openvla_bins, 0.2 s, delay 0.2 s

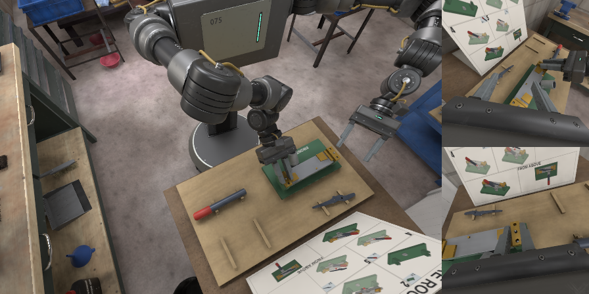R 205 97 688, 38 90 20, -89 42 -18, 19. L 387 10 634, -46 86 22, -81 -51 30, 70. Camera 752, -4 -46 -89

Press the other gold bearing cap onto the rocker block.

128 130 132 128 128 128 1 128 128 128 128 128 128 163
